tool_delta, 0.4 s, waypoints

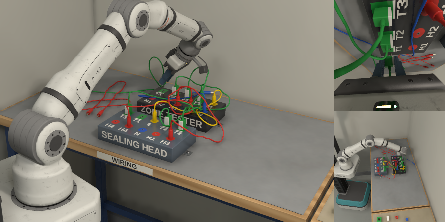R 8 709 1731, -48 83 28, -51 0 -86, 24. Base. Camera 805, 1 43 90, 100 -2 0

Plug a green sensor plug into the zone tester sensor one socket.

R504499504500500500477 B501500500
